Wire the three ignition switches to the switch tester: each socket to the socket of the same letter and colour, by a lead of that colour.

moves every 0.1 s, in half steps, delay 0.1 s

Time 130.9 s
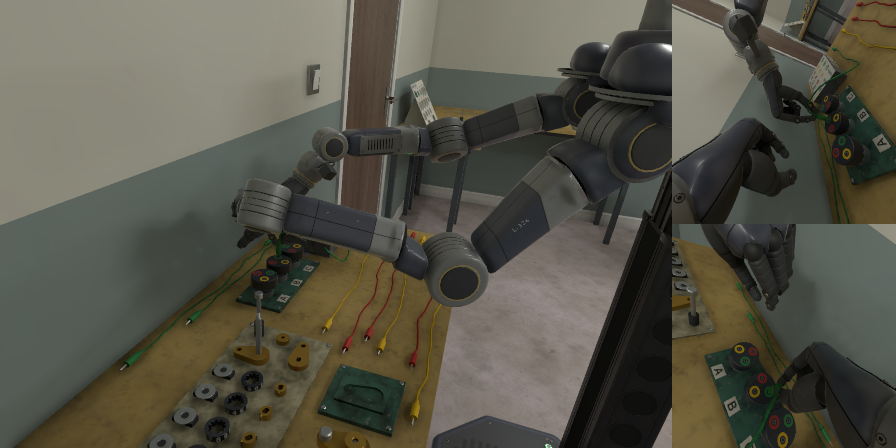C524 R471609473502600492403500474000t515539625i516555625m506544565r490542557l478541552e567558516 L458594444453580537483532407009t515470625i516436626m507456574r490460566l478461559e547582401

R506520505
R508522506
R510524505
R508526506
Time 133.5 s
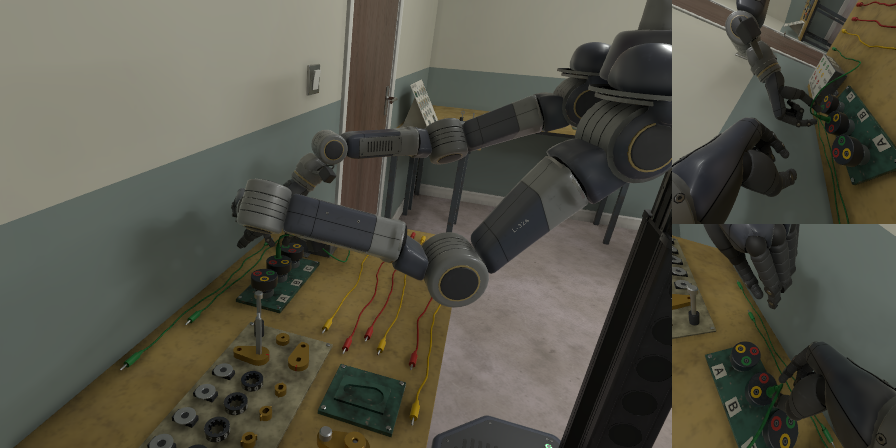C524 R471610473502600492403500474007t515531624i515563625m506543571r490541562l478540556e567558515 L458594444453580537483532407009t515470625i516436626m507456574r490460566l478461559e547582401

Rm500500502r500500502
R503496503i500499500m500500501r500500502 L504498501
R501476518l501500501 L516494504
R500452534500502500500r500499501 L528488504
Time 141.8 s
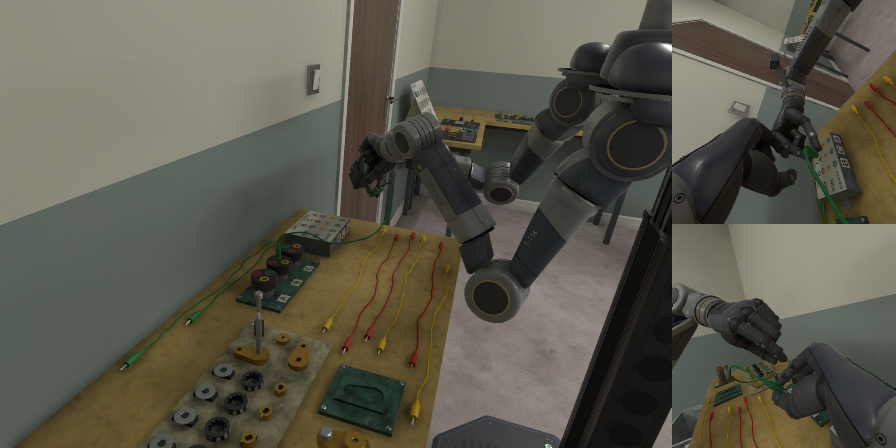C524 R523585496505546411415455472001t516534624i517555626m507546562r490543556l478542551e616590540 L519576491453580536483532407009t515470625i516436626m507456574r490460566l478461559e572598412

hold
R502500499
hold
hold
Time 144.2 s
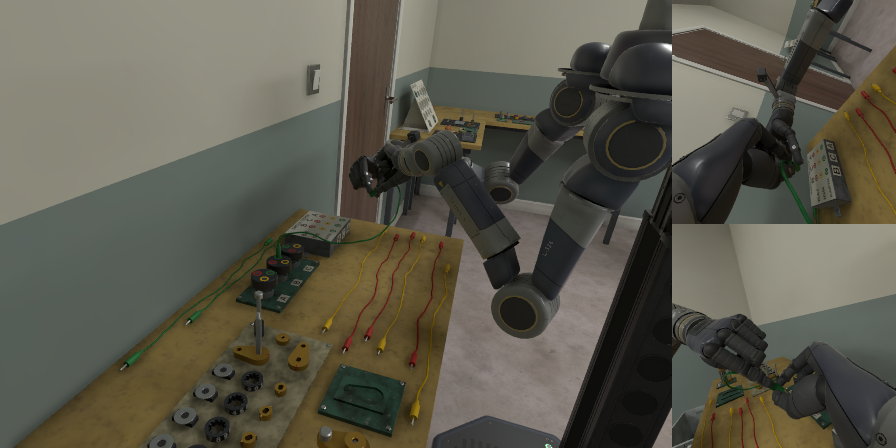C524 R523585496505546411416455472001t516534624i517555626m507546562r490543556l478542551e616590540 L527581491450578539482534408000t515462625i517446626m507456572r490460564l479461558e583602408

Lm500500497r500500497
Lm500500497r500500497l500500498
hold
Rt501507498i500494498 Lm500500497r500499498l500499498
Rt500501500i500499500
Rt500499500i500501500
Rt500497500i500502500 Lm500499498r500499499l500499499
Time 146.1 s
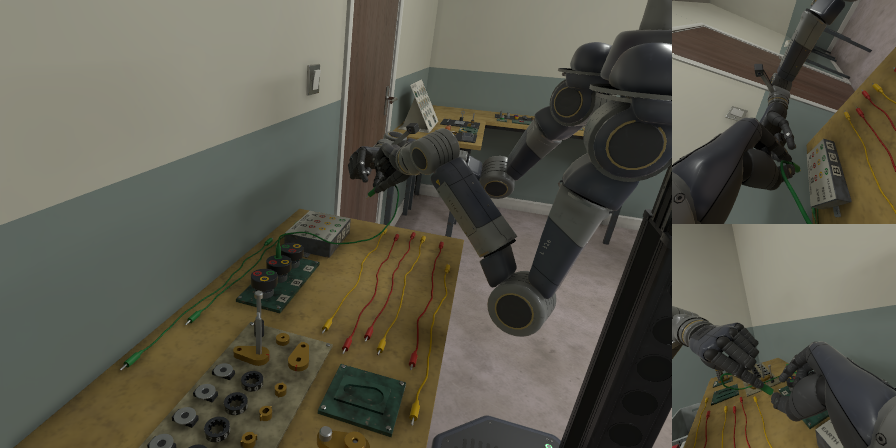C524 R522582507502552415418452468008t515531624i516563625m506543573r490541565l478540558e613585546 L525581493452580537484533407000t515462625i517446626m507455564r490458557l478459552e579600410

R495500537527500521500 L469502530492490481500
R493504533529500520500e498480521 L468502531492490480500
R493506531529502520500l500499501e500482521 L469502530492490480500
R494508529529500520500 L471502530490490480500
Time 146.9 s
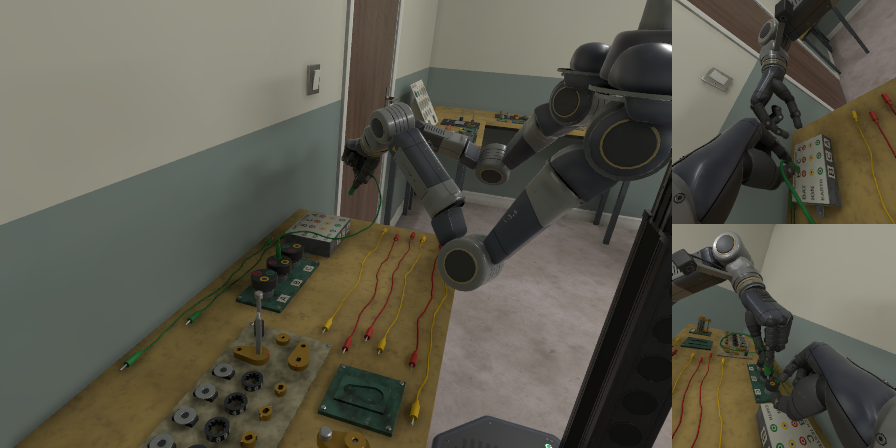C524 R518585523482580442433447448008t515531624i516563625m506543574r490541566l479539560e614580551 L513583505474594520506522403000t515462625i517446626m507455564r490458557l478459552e561589423

R496510526529500520500 L472510525492490480500
R496510526529500520500 L474514525490490480500
R493510525529500520500 L474518525490490480500
R493510525529500520500 L475524522492488481500
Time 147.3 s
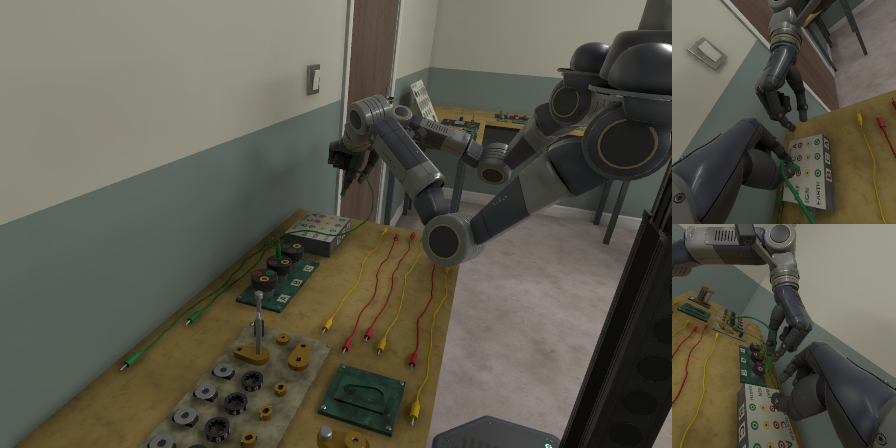C524 R516588530469587461441450436008t515531624i516563625m506543574r490541566l479539560e615580552 L507586511488599511516513402000t515462625i517446626m507455564r490458557l478459552e555582430

R496510526527502521500e512500505 L477532520492488481500
R496510526527502521500 L479540515492490481500
R494512529529500520500 L486544510493492485500
R493514531529500520500 L493544504498496492500
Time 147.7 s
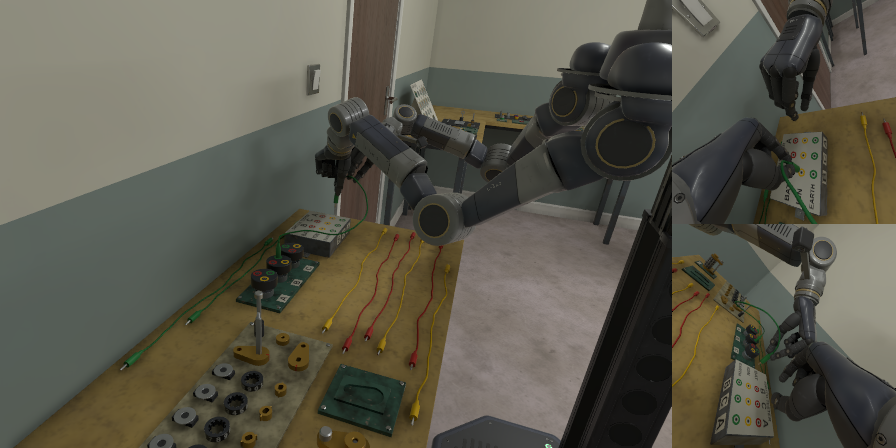C524 R513591537455587480448456426008t515531624i516563625m506543574r490541566l479539560e618581553 L502594516503600503525503403000t515462625i517446626m507455564r490458557l478459552e551575436

R493514531527500519500 L498538501499498498500
R493514531524500518500 L501532498500500500500
R495510525519500513500 L503522497
R497504511 L501508498
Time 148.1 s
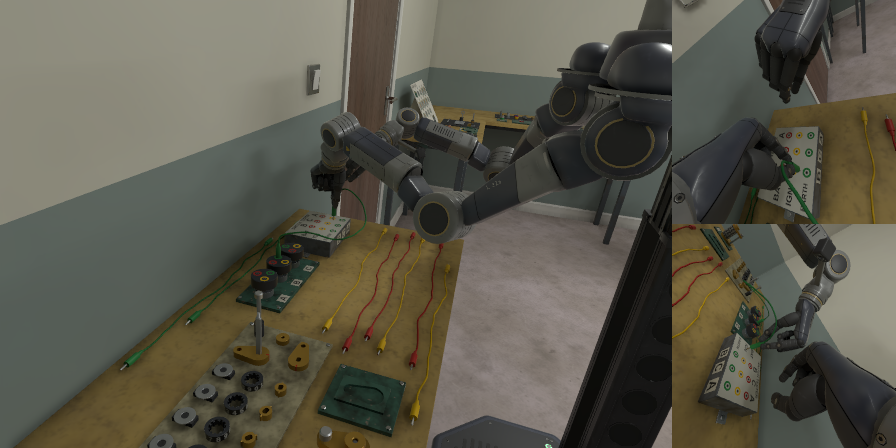C524 R511594546442582497454465418008t515531624i516563625m506543574r490541566l479539560e620582551 L501603517507600502527500404000t515462625i517446626m507455564r490458557l478459552e552575436

R500500500502500501500
hold
hold
hold
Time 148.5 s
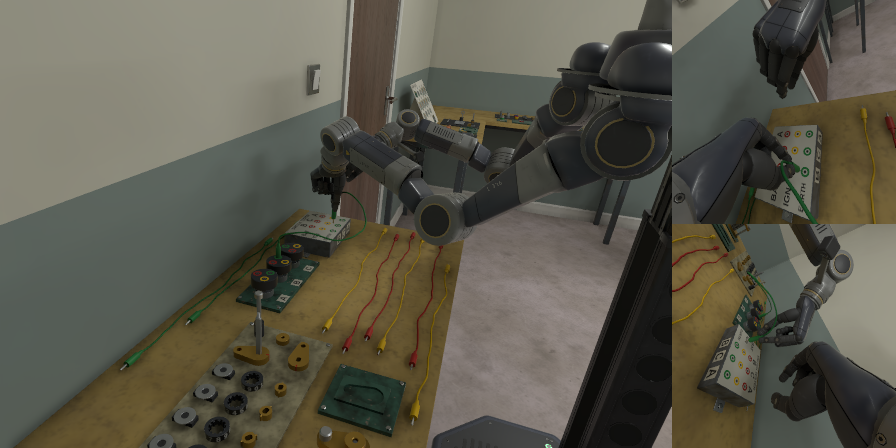C524 R510595547440580501455467417008t515531624i516563625m506543574r490541566l479539560e621583551 L501604517506600502527500404000t515462625i517446626m507455564r490458557l478459552e552576436

L501506498502500499500
R501498498 L501514498503500497500
L501518498503500497500
L501516498503500497500
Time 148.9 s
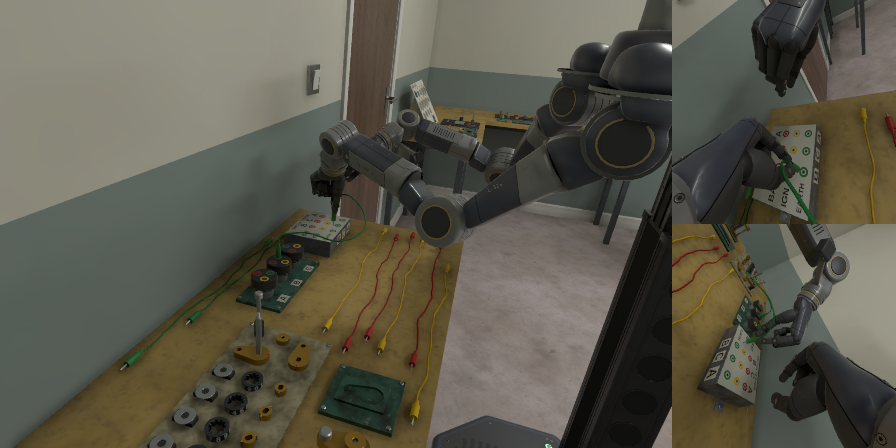C524 R510595547440580501455467417008t515531624i516563625m506543574r490541566l479539560e621583551 L501606517508600503527501404000t515462625i517446626m507455564r490458557l478459552e552576436

L501514498
L501510498
L503508497
L503508497
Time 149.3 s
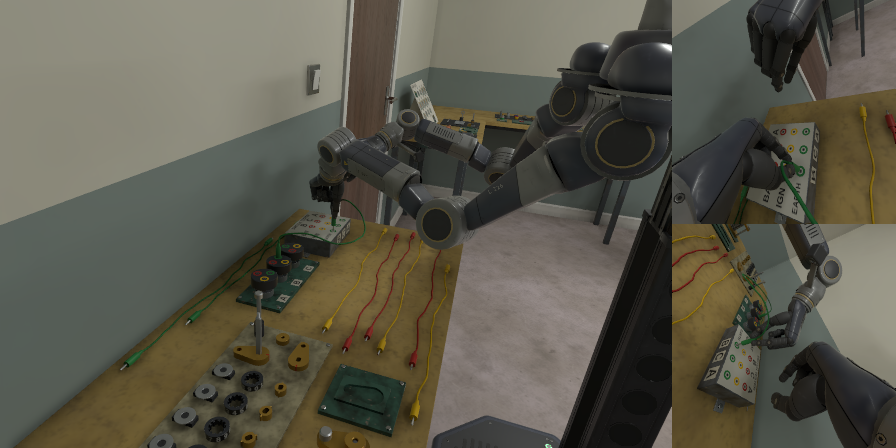C524 R510595547440580501455467417008t515531624i516563625m506543574r490541566l479539560e621583551 L502610517509600504527502404000t515462625i517446626m507455564r490458557l478459552e553578435

L501508498
L501510496
L503508495
hold
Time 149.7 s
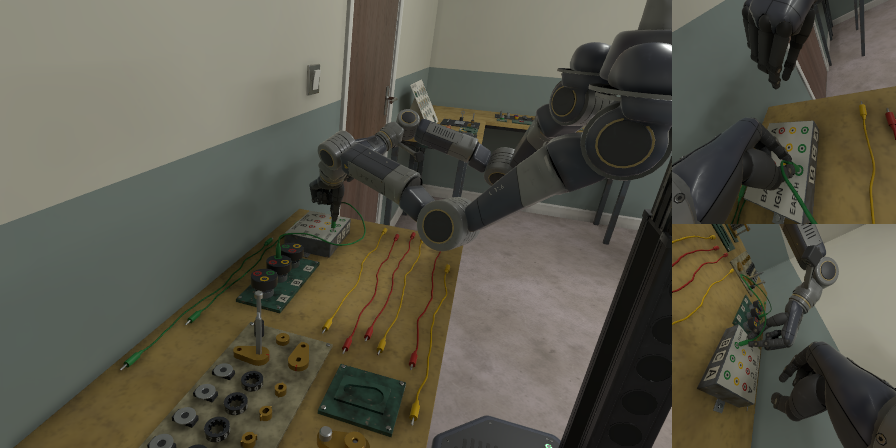C524 R510595547440580501455467417008t515531624i516563625m506543574r490541566l479539560e620583551 L501611517508600505527502404000t515462625i517446626m507455564r490458557l478459552e554578435

hold
L503512495
L505522494
L506524494
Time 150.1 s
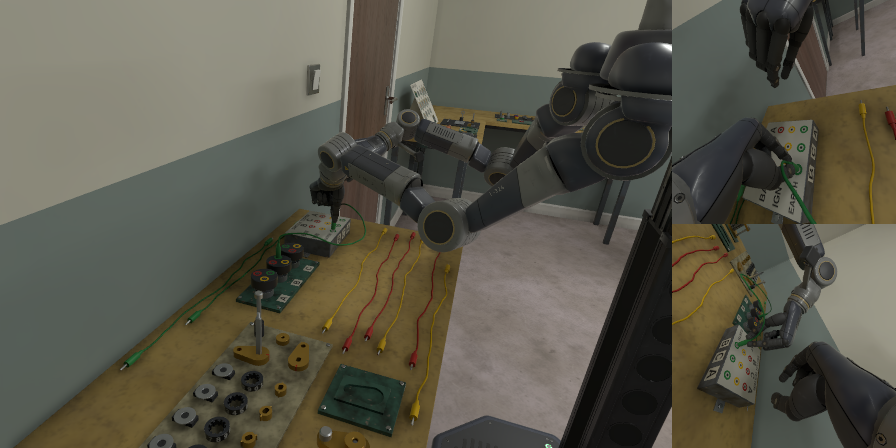C524 R510595547440580501455467417008t515531624i516563625m506543574r490541566l479539560e620583551 L502612517508600505527502404000t515462625i517446626m507455564r490458557l478459552e554579434

L506526492
L506528492
L506528492
L506528492
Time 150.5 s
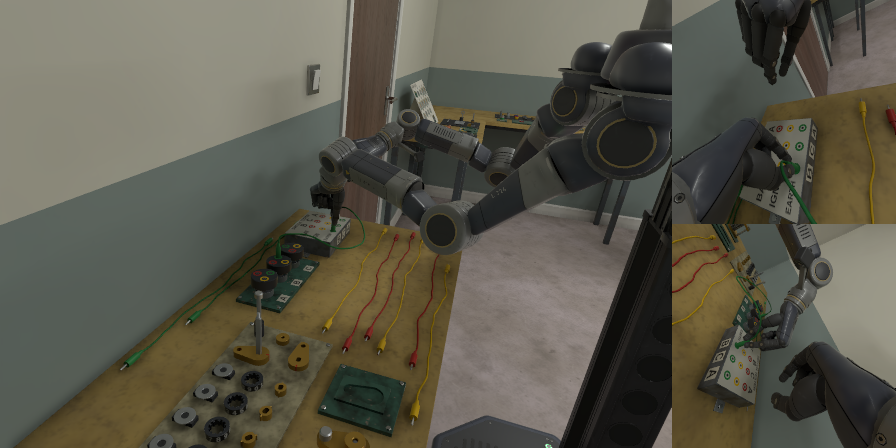C524 R511595547440580501455467417008t515531624i516563625m506543574r490541566l479539560e620583551 L502614517508600506527504404000t514462625i517446626m507455564r490458557l478459552e555579434

hold
L505520494
L503512495
L501504498
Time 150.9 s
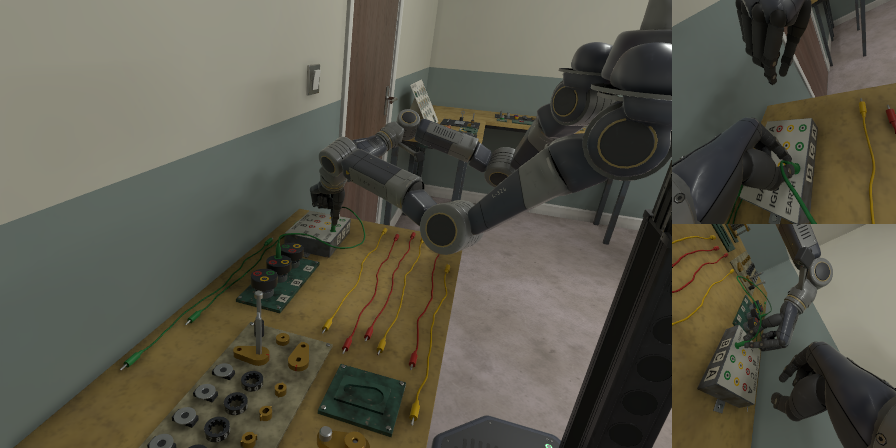C524 R510595547440580501455467417008t515531624i516563625m506543574r490541566l479539560e620583551 L502614517508600506527503404000t514462625i517446626m507455564r490458557l478459552e554579434

L499498498
L501496498
hold
hold
Lt501490498i501510497m500500501
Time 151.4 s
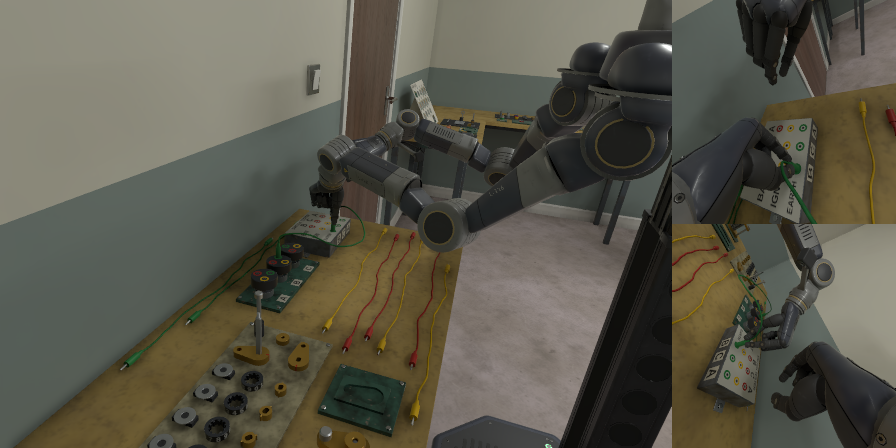C524 R510595547440580501455467417008t515531624i516563625m506543574r490541566l479539560e620583551 L501613517509600504527502404000t515462625i517446626m507455564r490458557l478459552e554578435

Lt501492498i501508497m500501502r500500501
Lt501494498i501507498m500501502l501501501
Lt501499499i500500499m500501505r500501504l501502503
Lt501506499i499493499m500500506l500501502
Lt501507500i499491499m500500506l500501505
Lt501507500i499491499m500500502r500500502
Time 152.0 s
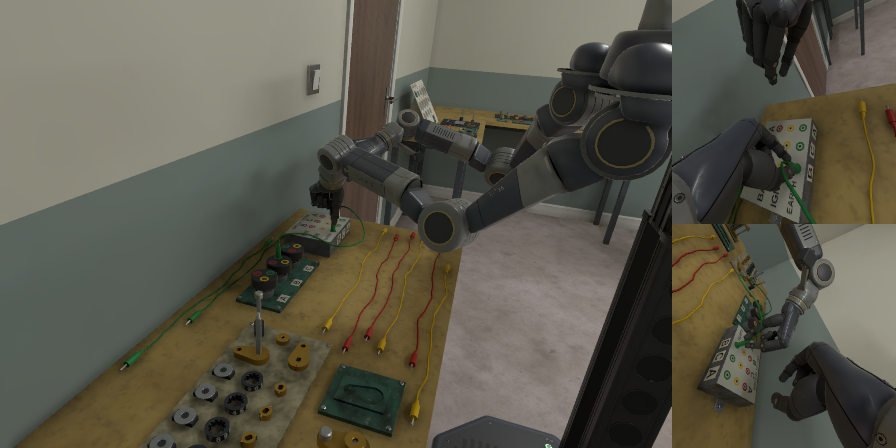C524 R510595547440580501455467417008t515531624i516563625m506543574r490541566l479539560e621583551 L501613517509600504527502404000t515464625i516444626m507456570r490459561l479460555e554578435

Lt500504500i499496500m500500502r500500502l501501504
Lt500501500m500500502r500500502
Lr500500502
R504496493 L493486496r500500502
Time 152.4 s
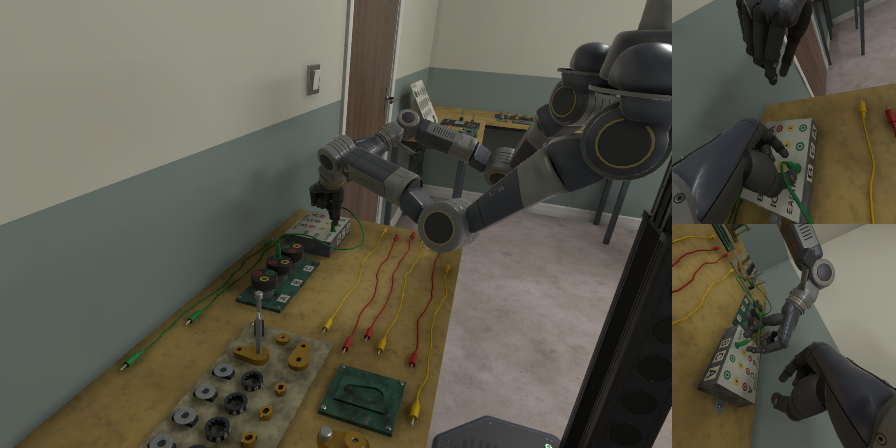C524 R510595547440580501455467417008t515531624i516563625m506543574r490541566l479539560e620583551 L502613517509600504527502404010t515471624i515436625m507456573r490459564l479461559e554578435

R506492486 L478462490
R510488478 L475438478500498500500
R512484471 L483420465500492500500
R513482469 L493426444501486502500
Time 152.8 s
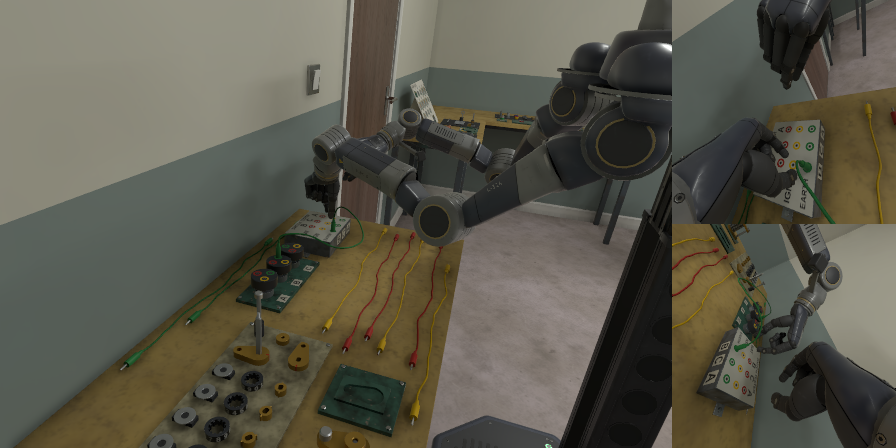C524 R512593544440580501455467417008t515531624i516563625m506543574r490541566l479539560e622584550 L497604514509600504528502404009t515470625i515436625m507456574r490459565l479461560e550575434

R515480466 L501454414499478502500
R516480462 L505484398498472501500
R517480459e510502499 L505502394496470501500
R517478459 L507510391496468501500
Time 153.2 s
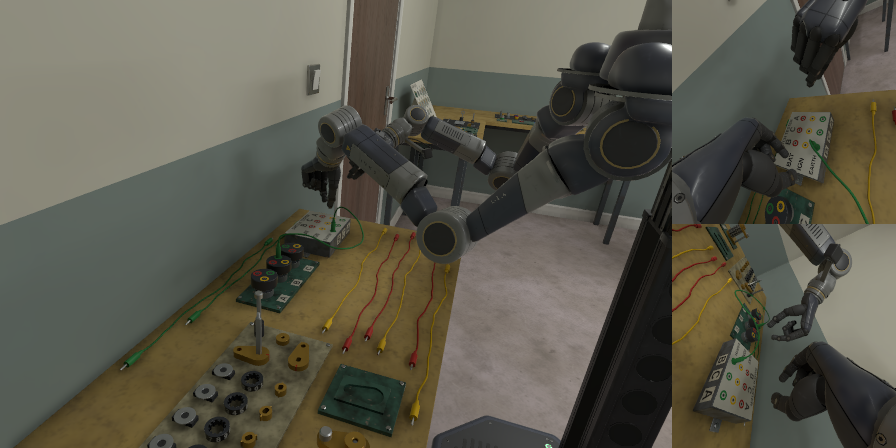C524 R515589537440580501455467417008t515531624i516563625m506543574r490541566l479539560e624585549 L497595496506600505545502411009t515470625i515436625m507456574r490459565l479461560e555585424

R517478461 L507514391496466501500
R517478461 L507514393496464501500
R517478461 L505514394496464501500
R517478461 L505514394496464501500
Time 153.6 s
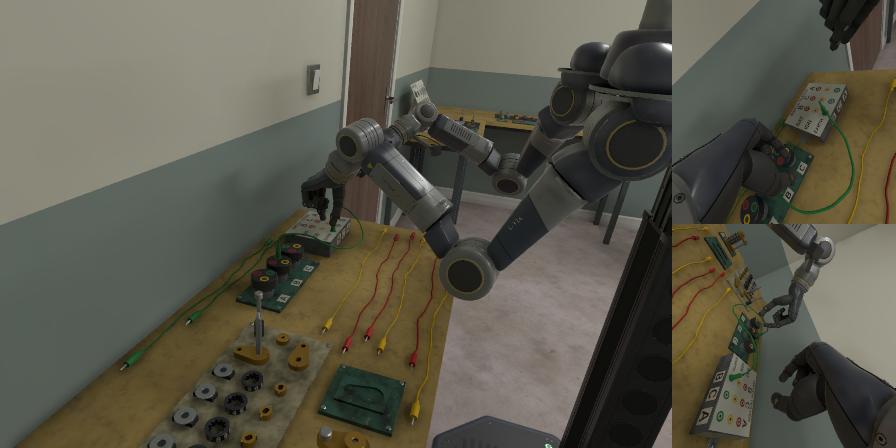C524 R518585529440580501455467417008t515531624i516563625m506543574r490541566l479539560e625586548 L498597475503600505564501423009t515470625i515436625m507456574r490459565l479461560e562592416

R517480461 L505514394497466503500
R516482464502500499500 L505514394497466503500
R515482466 L505516394496466501500
R513482469 L506522396496468501500
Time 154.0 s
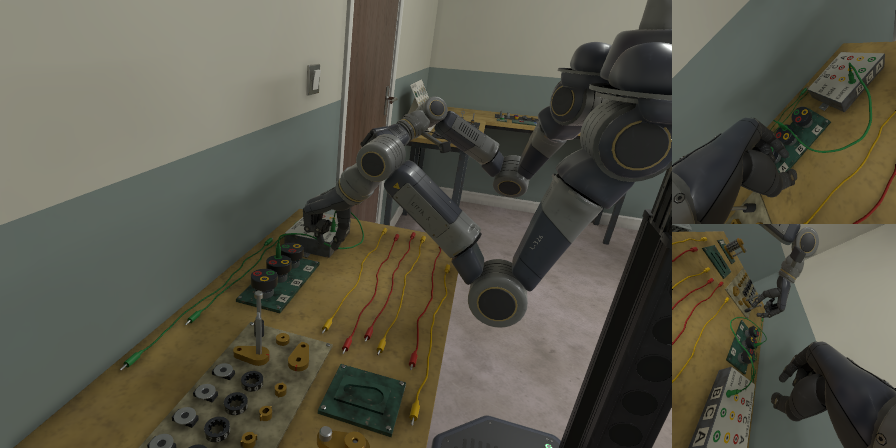C524 R521581521440580501455468417008t515531624i516563625m506543574r490541566l479539560e626587547 L498600452500600504583502444009t515470625i515436625m507456574r490459565l479461560e573598409

R513484473 L505532400497470503500
R511486476 L504546417496476501500
R508488479 L504560438498482501500
R507490483 L502562460498490501500
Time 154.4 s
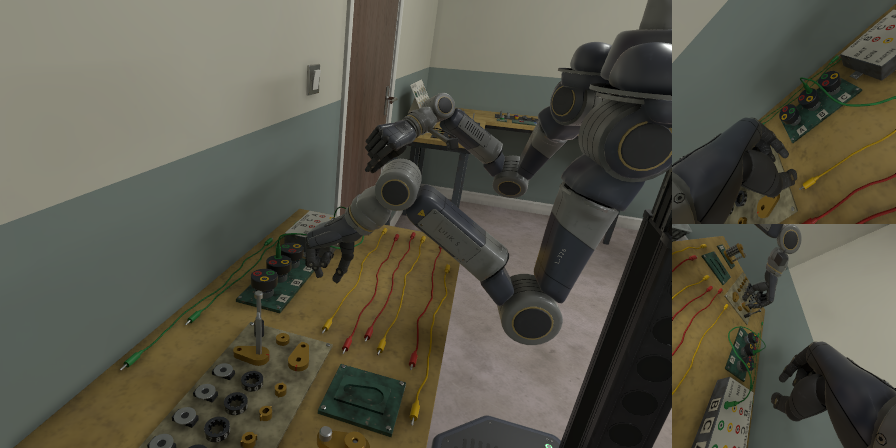C524 R524577515440580501455468417008t515531624i516563625m506543574r490541566l479539560e625587547 L499609429499600501594502465009t515470625i515436625m507456574r490459565l479461560e587602404

R508492485 L502554479498496501500
R507494489 L501536491
hold
hold
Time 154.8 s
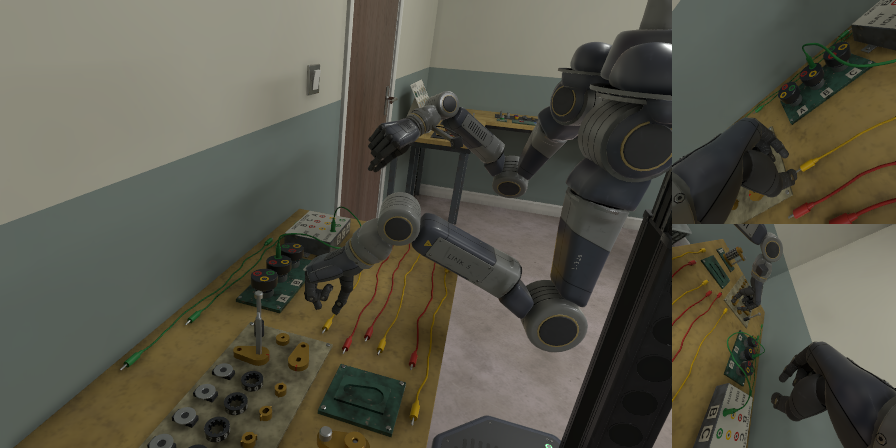C524 R525575512440580501455468417008t515531624i516563625m506543574r490541566l479539560e625587547 L499619425499600500595501468009t515470625i515436625m507456574r490459565l479461560e592603403

hold
hold
R501498498
L502498501
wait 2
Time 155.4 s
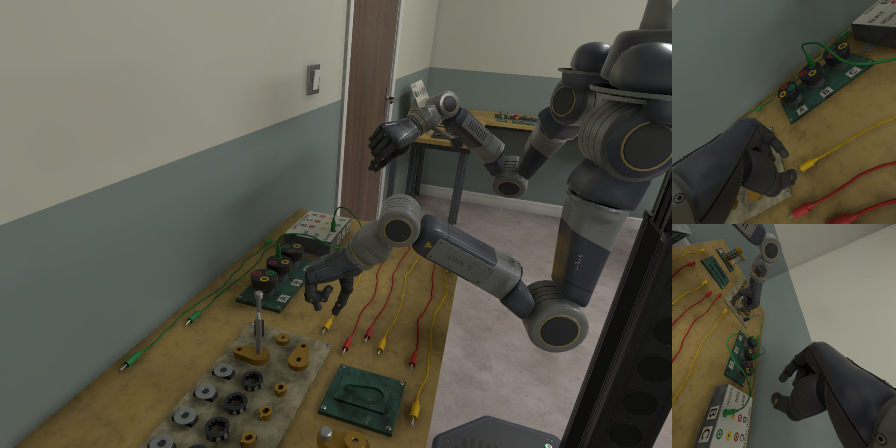C524 R525575512440580501455468417008t515531624i516563625m506543574r490541566l479539560e625587547 L499619425498600500595502468009t515470625i515436625m507456574r490459565l479461560e592603403

hold
L501518504
L503536510
L503542510
L502538506
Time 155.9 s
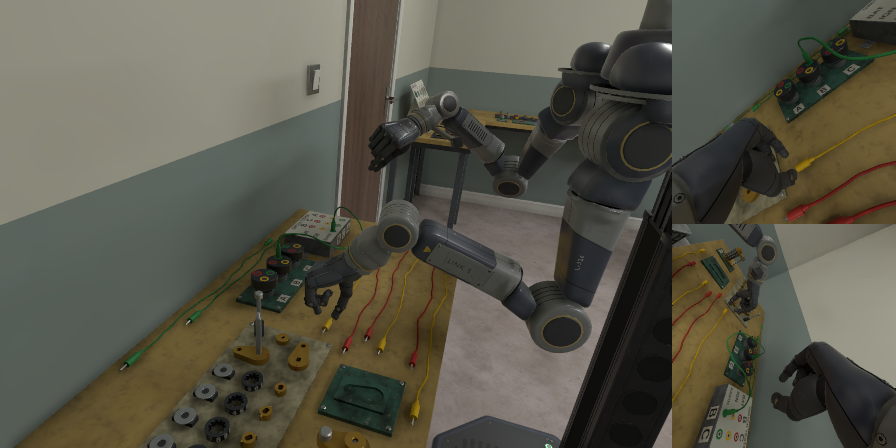C524 R525575512440580501455468417008t515531624i516563625m506543574r490541566l479539560e625587547 L500625426499600500595501468009t515470625i515436625m507456574r490459565l479461560e595603403

L502530501
L502520499
L501510498
hold
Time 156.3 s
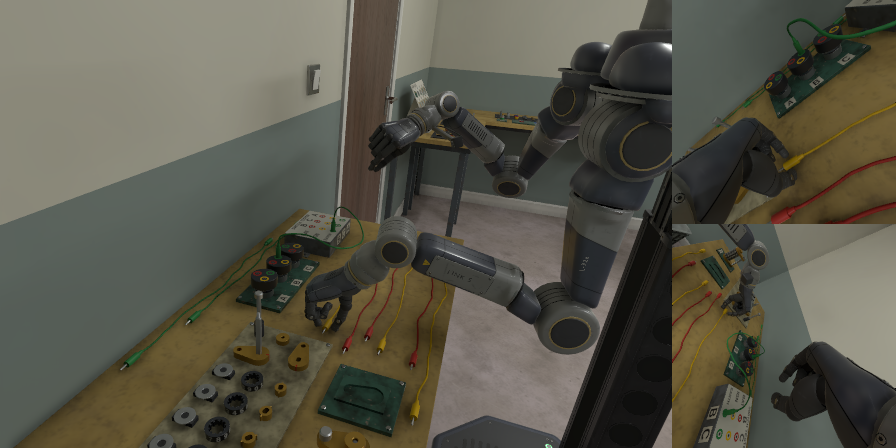C524 R525575512440580501455468417008t515531624i516563625m506543574r490541566l479539560e625587547 L500630427498600500595502468010t515471625i515436625m507456574r490459565l479461560e597603402

hold
Lt499500500
Lt499495500i500504500
Li501505500
Lt500494500i501505500
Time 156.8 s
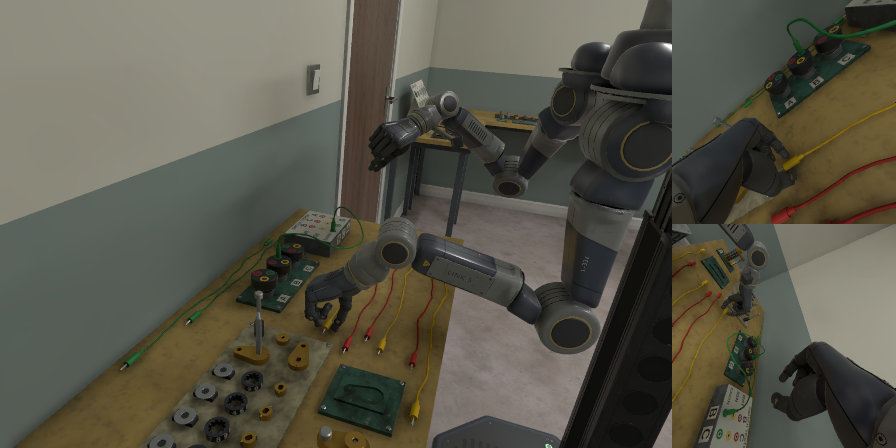C524 R525575512440580501455468417008t515531624i516563625m506543574r490541566l479539560e625587547 L500630427498600500595502468008t515470625i515438626m507456574r490459565l479461560e597604403

Lt500493499i501505500
Lt500493499i500505500
Lt500493499
Lt500495498i500504498
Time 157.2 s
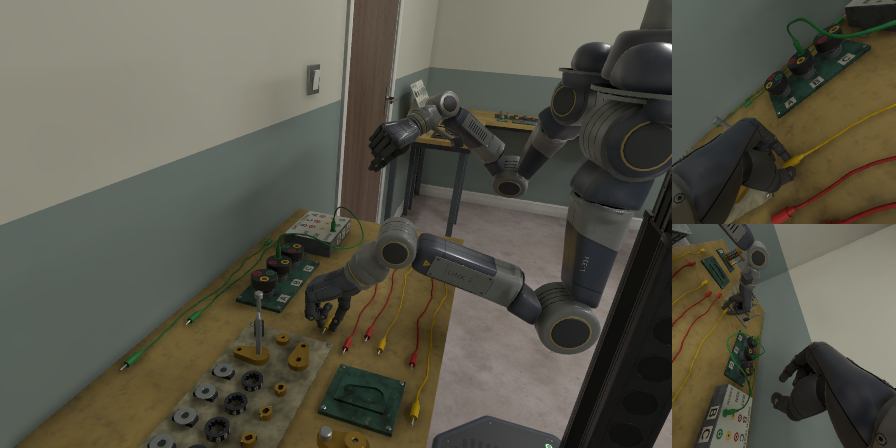C524 R525575512440580501455468417008t515531624i516563625m506543574r490541566l479539560e625587547 L500630427498600500595502468001t515465625i516442626m507456574r490459565l479461560e597604403

Lt501491497i502509496m500500498r500500498l500499498
Lt501488496i502512495m500500497r500500497l501500497
Li502511496m500500497l501500497
L502498499m500500497r500500497l501500497
